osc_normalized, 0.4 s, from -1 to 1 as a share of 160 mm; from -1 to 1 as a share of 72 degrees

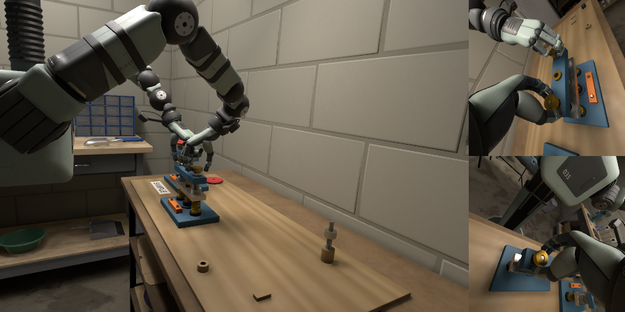R 428 -67 166, 1 0 -100, -88 48 0, 34, tips 12 16 104, 19 62 105, 6 63 105, -9 34 55. L 427 63 164, -1 0 -100, -61 79 1, 33, tips 13 -16 105, 20 -62 105, 5 -63 105, -8 -34 56. Base. Camera 146 -787 353, 47 86 -19, 88 -47 6

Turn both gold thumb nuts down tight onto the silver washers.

[0.000, 0.006, -0.003, 0.004, 0.003, 0.601, 0.41, 0.001, 0.030, 0.000, 0.000, -0.032, 0.000, 0.000, -0.034, 0.000, 0.000, 0.000, 0.000, 0.002, 0.000, 0.002, -0.001, -0.004, 0.557, 0.43, 0.001, -0.037, 0.000, -0.006, 0.032, 0.000, 0.000, 0.024, 0.000, 0.000, 0.000, 0.000, 0.000, 0.000, 0.000]
